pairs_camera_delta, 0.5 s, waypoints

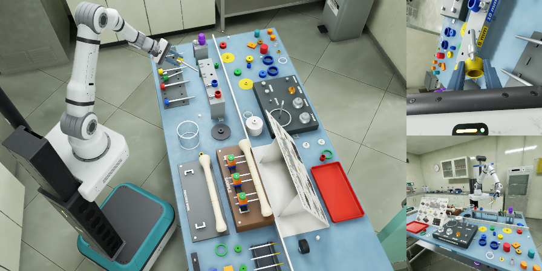R -119 -366 1792, 82 33 47, -48 83 27, 30. Base. Camera 1466, -5 -56 -82

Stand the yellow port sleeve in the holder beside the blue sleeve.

position x=+39 y=-27 z=-31 rotation rx=+24.3 ry=+8.6 rz=+22.9 grip=-29
